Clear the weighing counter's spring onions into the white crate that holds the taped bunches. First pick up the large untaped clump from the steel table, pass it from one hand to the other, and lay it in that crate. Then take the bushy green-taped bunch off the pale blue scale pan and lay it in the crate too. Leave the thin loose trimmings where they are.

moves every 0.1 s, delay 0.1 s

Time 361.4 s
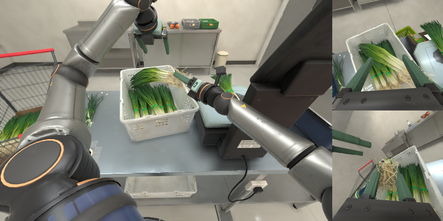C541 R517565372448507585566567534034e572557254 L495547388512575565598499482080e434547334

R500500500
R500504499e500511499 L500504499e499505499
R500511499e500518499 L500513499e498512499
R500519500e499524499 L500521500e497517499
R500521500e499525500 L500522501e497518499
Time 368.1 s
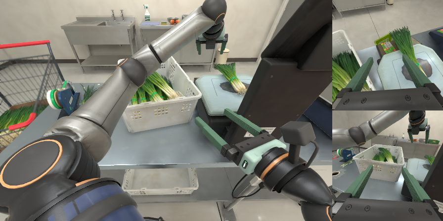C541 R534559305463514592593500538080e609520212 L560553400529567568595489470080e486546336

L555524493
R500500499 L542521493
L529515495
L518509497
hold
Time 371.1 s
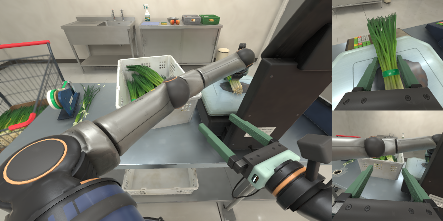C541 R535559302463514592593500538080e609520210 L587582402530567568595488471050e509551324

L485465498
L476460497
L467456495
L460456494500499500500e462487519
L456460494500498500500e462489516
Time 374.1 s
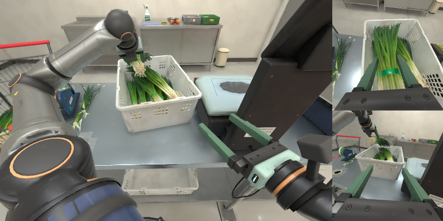C541 R535559302463514592593500538080e609520210 L472559387493567574598491517050e414549321

L497548498496500506500
L497551497495500506500
L497546497496500505500
L498537498498500504500
L499527499498500502500
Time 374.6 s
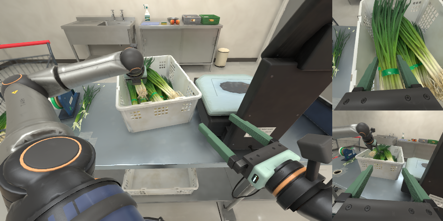C541 R535559302463514592593500538080e609520210 L470585386486571569598502518050e412549319

L499522499498500501500
L498520499
L498520499
L499517500
L500515500
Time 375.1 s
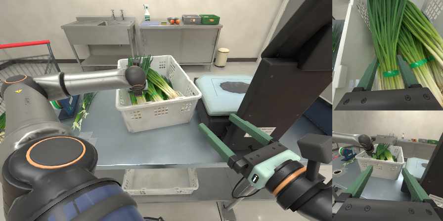C541 R535559302463514592593500538080e609520210 L469597385485571568598504518050e412549319

L499511499
hold
L500506500
hold
hold
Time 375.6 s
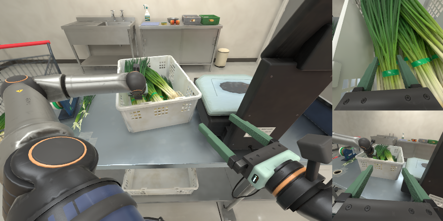C541 R535559302463514592593500538080e609520210 L469599385485571569598503519049e412550319

L500505500499501501522
hold
hold
hold
L500499500
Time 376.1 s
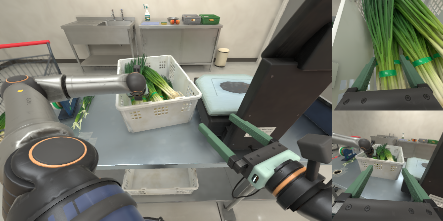C541 R535559302463514592593500538080e609520210 L469600385485571568598504518071e412550319

hold
L500498500
L501489496499500501500
L502478492499500501509
L504464488499500501500
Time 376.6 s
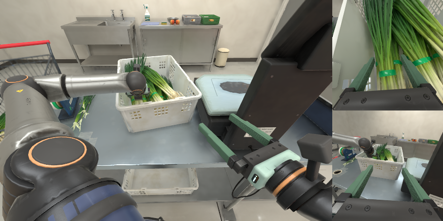C541 R535559302463514592593500538080e609520210 L470597384484572568598505518071e412549319

L504451483
L505444480
L505444479
L503462486
L502482494
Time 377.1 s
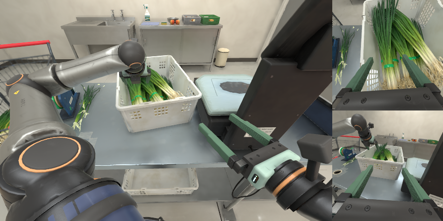C541 R535559302463514592593500538080e609520210 L472570375484572567598505518080e416550322

L501490497500500501500
L501492497
L501491497
L500491497e503498502
Re501500500 L501491497e501494501
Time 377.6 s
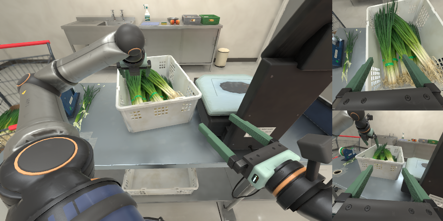C541 R535559302463514592593500538080e609520210 L473564373484572567598506518080e418550324

L501492496e501494500
Re500500499 L501491497e502494501
L502492497e502492500
L501490497e501491499
L501490496e500489498
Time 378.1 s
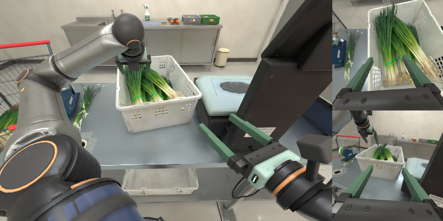C541 R535559302463514592593500538080e610520210 L474560371484572567598506518080e419546325

L501489496e500488498
L501488496e499485497
L500488496e498487497
L500491497e499491498
Le500495499
